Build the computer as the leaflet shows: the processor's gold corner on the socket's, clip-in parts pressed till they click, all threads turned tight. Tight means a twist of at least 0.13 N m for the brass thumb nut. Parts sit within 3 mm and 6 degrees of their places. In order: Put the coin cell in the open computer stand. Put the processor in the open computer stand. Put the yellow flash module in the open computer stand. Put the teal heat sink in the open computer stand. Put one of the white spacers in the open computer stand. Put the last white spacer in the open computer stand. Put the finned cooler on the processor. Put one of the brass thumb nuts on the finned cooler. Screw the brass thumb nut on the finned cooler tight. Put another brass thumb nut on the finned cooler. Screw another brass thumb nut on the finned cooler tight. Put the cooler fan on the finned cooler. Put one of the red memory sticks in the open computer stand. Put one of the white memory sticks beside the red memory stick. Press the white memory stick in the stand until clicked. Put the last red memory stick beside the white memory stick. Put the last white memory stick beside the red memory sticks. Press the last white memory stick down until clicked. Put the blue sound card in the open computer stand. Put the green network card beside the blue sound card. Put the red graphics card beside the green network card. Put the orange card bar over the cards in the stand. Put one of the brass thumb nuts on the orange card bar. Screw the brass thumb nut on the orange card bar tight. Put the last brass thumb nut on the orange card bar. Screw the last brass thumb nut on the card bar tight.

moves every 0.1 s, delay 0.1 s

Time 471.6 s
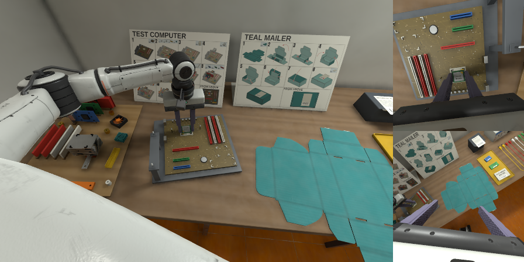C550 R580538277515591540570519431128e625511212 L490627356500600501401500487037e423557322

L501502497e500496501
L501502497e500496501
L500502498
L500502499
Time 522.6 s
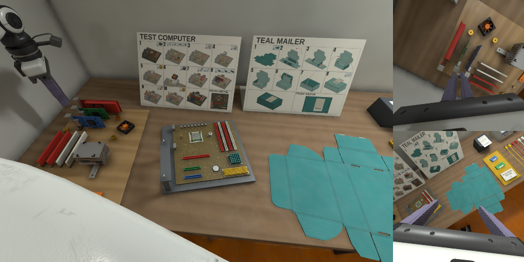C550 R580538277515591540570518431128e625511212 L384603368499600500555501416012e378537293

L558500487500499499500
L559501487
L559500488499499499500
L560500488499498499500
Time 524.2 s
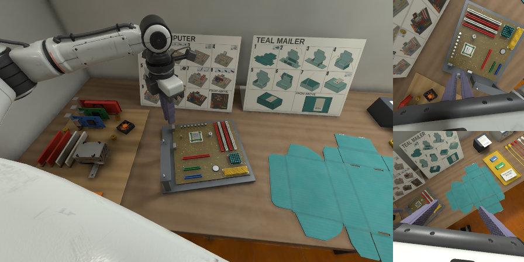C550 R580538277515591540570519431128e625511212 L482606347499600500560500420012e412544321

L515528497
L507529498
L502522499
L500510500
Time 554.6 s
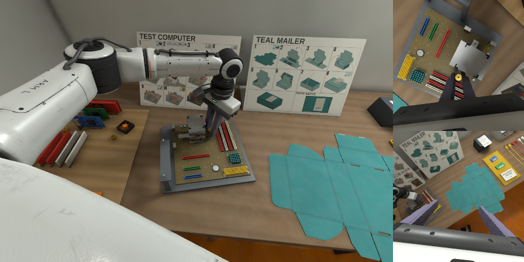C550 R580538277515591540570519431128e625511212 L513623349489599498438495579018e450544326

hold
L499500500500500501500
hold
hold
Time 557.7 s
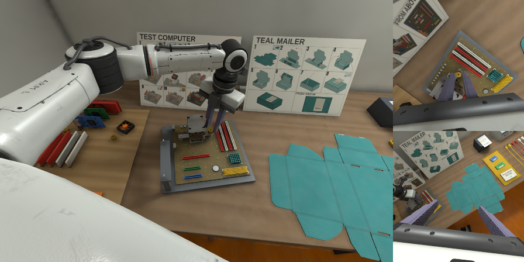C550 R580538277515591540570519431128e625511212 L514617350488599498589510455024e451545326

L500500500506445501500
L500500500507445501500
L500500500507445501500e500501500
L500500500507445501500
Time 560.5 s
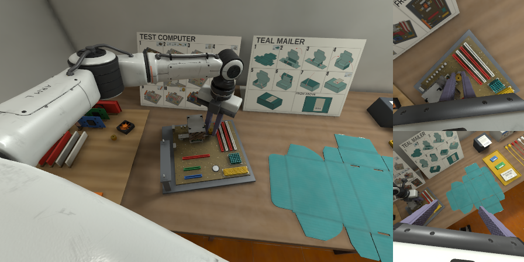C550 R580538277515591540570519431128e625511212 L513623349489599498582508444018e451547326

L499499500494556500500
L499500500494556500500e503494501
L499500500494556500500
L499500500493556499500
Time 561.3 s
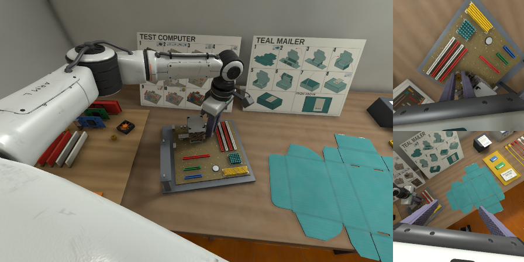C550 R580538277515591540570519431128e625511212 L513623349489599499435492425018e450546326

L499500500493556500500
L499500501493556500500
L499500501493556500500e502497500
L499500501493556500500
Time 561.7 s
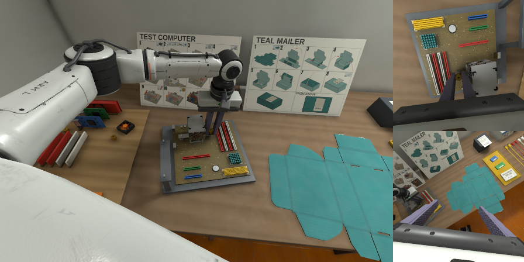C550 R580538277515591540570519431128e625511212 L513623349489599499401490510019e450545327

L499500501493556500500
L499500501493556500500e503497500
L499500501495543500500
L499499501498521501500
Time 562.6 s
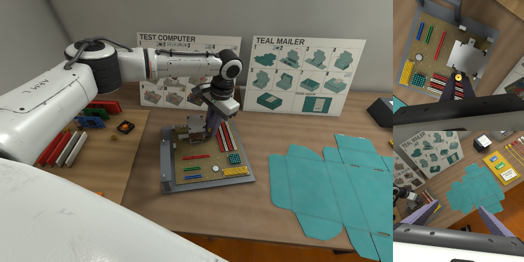C550 R580538277515591540570519431128e625511212 L513623349489599497440496580018e451544326

L500500500
L501498499501497500500
L502489500502485500500
L503480500503471501500
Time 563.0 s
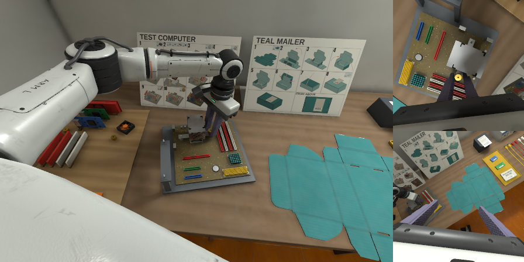C550 R580538277515591540570519431128e625511212 L513623349488599498439494579025e451544326

L503484500505458501500
L501494500506450501500e499497500
L499500500506446501500e499499500
L500501500507445501500
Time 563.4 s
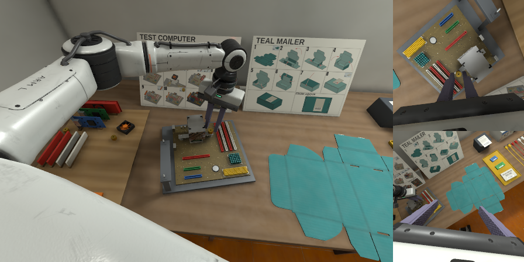C550 R580538277515591540570519431128e625511212 L514617349488599498403489522025e451541327

L500501500507445501500
L501500499506445501500e500498500
L500500500506445501500
L500500500507445501500
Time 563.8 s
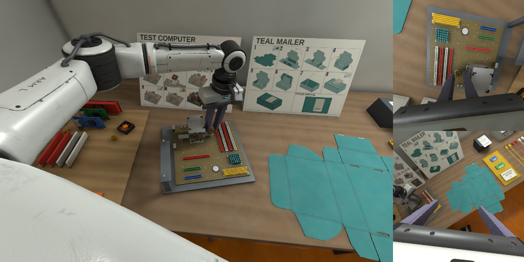C550 R580538277515591540570519431128e625511212 L514618349489599498413489452025e451542327

L500500500507445502500
L500500500506446501500
L500500500506446501500e501499500
L500500501506445501500
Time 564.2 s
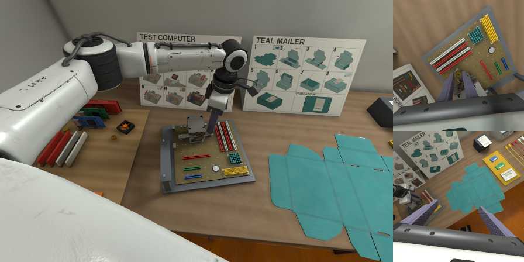C550 R580538277515591540570519431128e625511212 L514617349488599498486497401025e451542327

L500500501507445501500
L500500500507445501500
L500500500506445501500e501499500
L500500500506445501500
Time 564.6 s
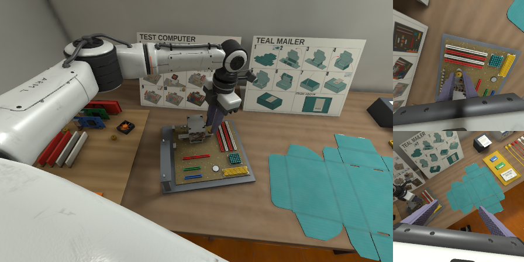C550 R580538277515591540570519431128e625511212 L514617350488599499563507423025e451543326

L500500500507445501500
L500500500507445501500
L500500500506445501500e500500500
L499500500506445501500
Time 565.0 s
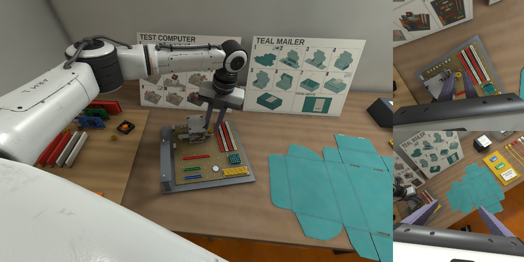C550 R580538277515591540570519431128e625511212 L514617350488599498599512495025e452544326

L500500500507445501500
L500500500507445501500
L500500500506446501500e500500500
L499502500506447501500
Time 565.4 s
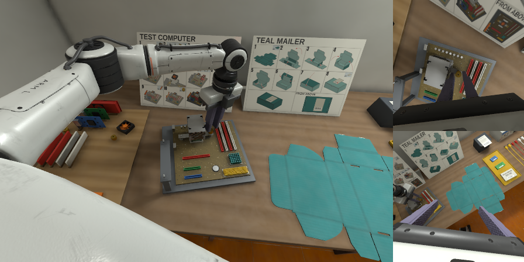C550 R580538277515591540570519431128e625511212 L514617350488599498570510570025e451544326

L498511499506454501500
L497521499505463501500
L498516500503479500500
L500505500501493500494
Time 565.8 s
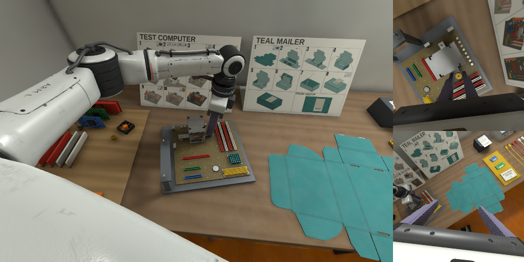C550 R580538277515591540570519431128e625511212 L513623349488599498515504599025e451548326

hold
hold
L500500500500500499494
hold
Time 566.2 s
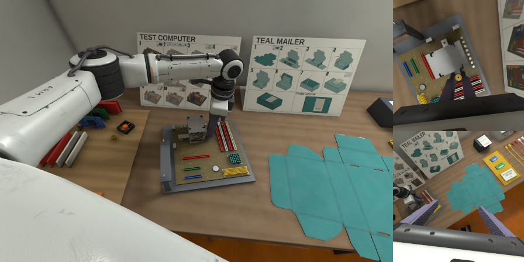C550 R580538277515591540570519431128e625511212 L513623349488599498513504599019e451548326

L500500500500500500494
L500500500499504500500
L500500500497524500500e503496501
L500500500494545500500
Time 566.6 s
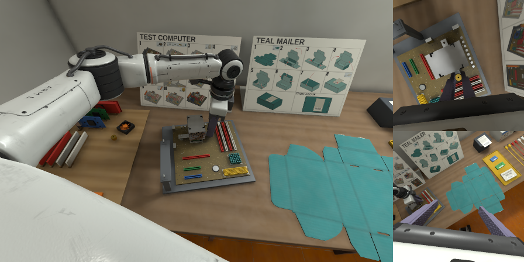C550 R580538277515591540570519431128e625511212 L513623349488599499519504598018e450547326

L500500500492554499500
L500500500491555499500
L500500500492556500500e503496500
L500500500492556501500
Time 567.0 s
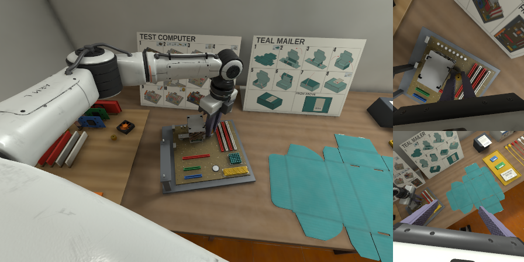C550 R580538277515591540570519431128e625511212 L513623350489599499578509562019e450547326

L500500500493556501500
L500500500493556500500
L500500500493556500500e502496500
L499500500493556500500
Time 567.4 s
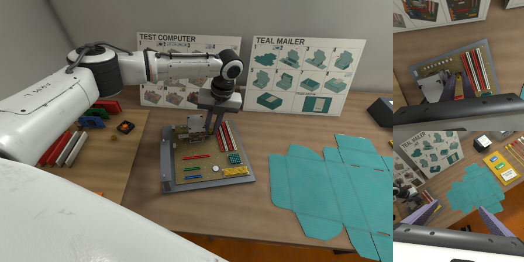C550 R580538277515591540570519431128e625511212 L513623350489599498596510473019e451546326

L499500500493556500500
L499500500494556500500
L499500500494556500500e501496500
L499500500494556500500
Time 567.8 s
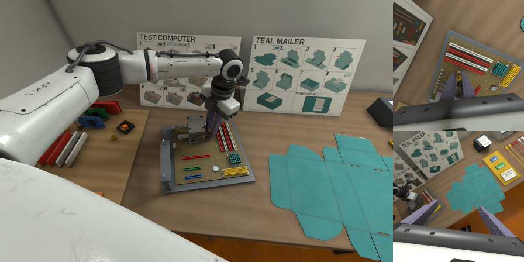C550 R580538277515591540570519431128e625511212 L513623349489599498543503410018e451545326

L499500500494556500500
L499500500493556499500
L499500500492556499500e498498500
L499500500492556499500
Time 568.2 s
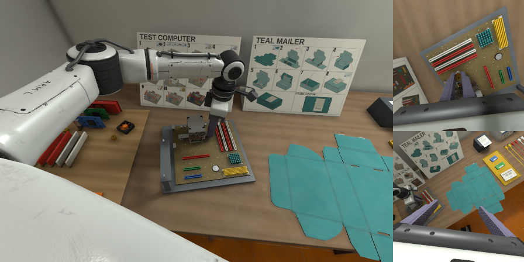C550 R580538277515591540570519431128e625511212 L513623349488599500462495408018e451544326

L499500500492556500500
L499500500492556500500e502497500
L499500500492556500500
L499500501493556500500
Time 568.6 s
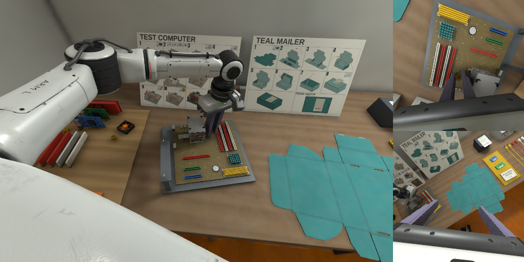C550 R580538277515591540570519431128e625511212 L513623349489599499406489468019e450544327

L499500501493556500500
L499500501493557500500e502496500
L499500501494557500500
L499500501494552500500
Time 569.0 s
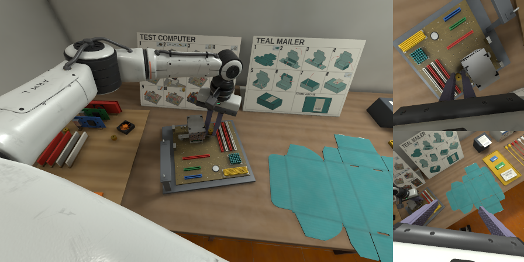C550 R580538277515591540570519431128e625511212 L513623349489599498409491540019e450544327

L499500501496532500500
L499500501499512500500
hold
L499500501501500501500
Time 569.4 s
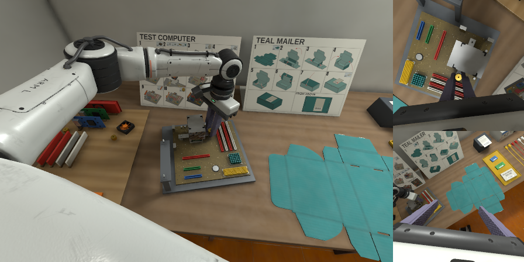C550 R580538277515591540570519431128e625511212 L513623349489599497440496580018e451543327

L499500501501499501510
L499500501501499501507
hold
hold
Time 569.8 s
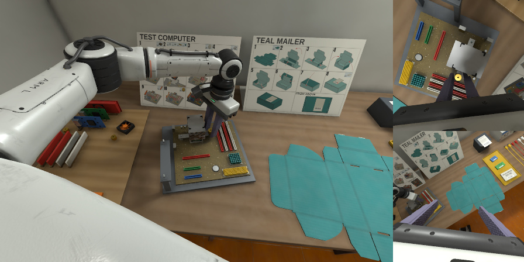C550 R580538277515591540570519431128e625511212 L513623350488599498440495580025e451543326

L501497499501498500500
L502488499502486500500
L503480500503471501500
L503485500505458501500e501492500
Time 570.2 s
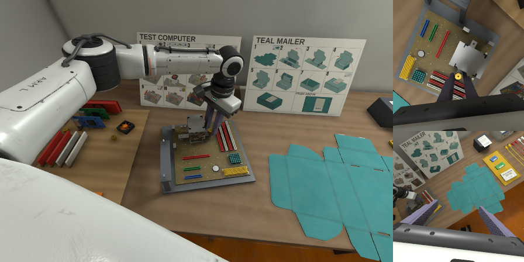C550 R580538277515591540570519431128e625511212 L513620349489599498429493570025e451543327

L501495500506449501500e500495500
L500499500506445501500e500498500
L500500500506445501500
L500500500507445501500
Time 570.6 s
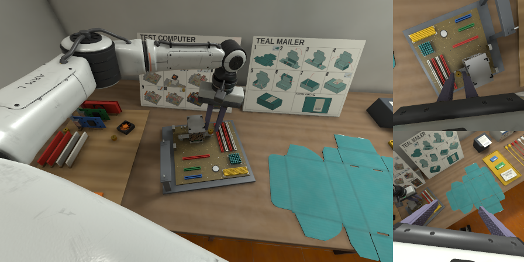C550 R580538277515591540570519431128e625511212 L514617349489599498401489501025e451541327

L500501500507444501500e500500500
L500500500507444501500
L501500500506445501500
L500500500506445501500e501501500
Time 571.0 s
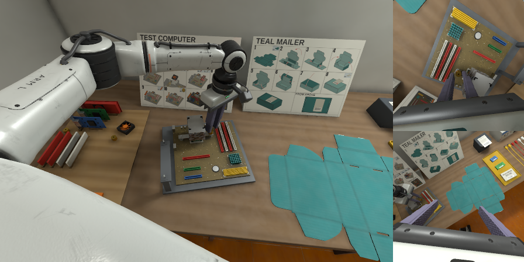C550 R580539277515591540570519431128e625511212 L514618349488599499433491426025e451541327

L500500500507444502500
L500500500507444502500e503498500
L500500500506445501500
L500500501507445500500
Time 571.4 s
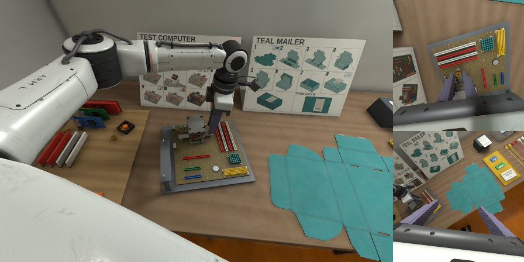C550 R580538277515591540570519431128e625511212 L514617349488599498520501402025e452541327

L500500501507444501500
L500500500506444501500e501499500
L500500500506445501500
L499500500507445501500
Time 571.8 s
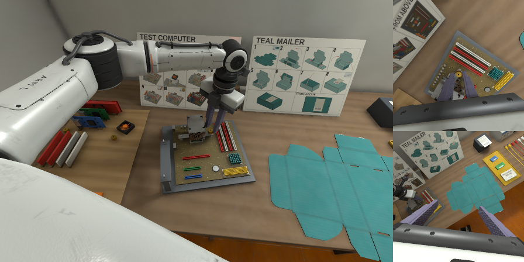C550 R580538277515591540570519431128e625511212 L514617350488599498586510449025e452541327

L500500500507445501500
L500500500506445501500e500500500
L500502500506446501500
L498511499506453501500
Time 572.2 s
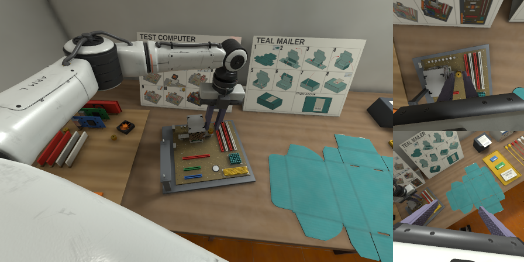C550 R580538277515591540570519431128e625511212 L514617350488599498595512529025e452542327

L497520499505463501500
L498516500502479500500
L500506500501493500494
hold
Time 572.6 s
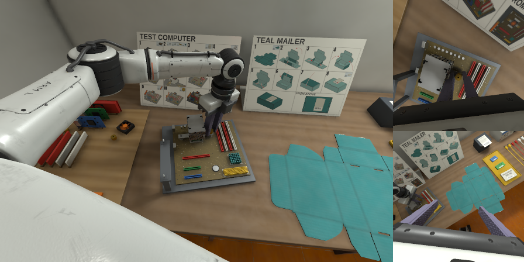C550 R580538277515591540570519431128e625511212 L513623350488599498579511560025e451545326

hold
hold
hold
L500500500500500500494
